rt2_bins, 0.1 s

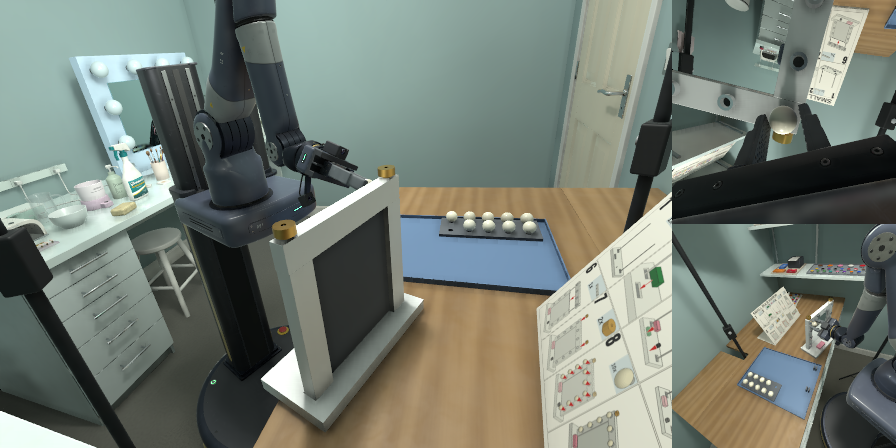R 479 11 256, 97 -5 -23, -7 87 -50, 36. Base. Camera 843 -413 454, -66 62 -43, 72 68 -12

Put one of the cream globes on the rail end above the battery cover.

0 128 128 128 128 128 128 153 128 128 128
